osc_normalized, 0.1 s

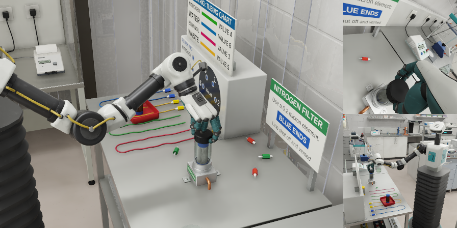R 484 -555 162, 1 0 -100, -3 -100 0, 46, tips 5 15 123, 27 74 125, 9 78 125, -10 41 57, -22 41 51. Base. Camera -372 -1217 865, 63 59 -51, 68 -73 0

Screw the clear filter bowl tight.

[-0.002, -0.001, 0.001, -0.001, -0.003, 0.063, -0.05, -0.006, -0.012, 0.000, 0.001, 0.014, 0.000, 0.000, 0.014, 0.000, 0.000, 0.000, 0.000, 0.000, 0.000, 0.000, 0.000, 0.000, 0.000]
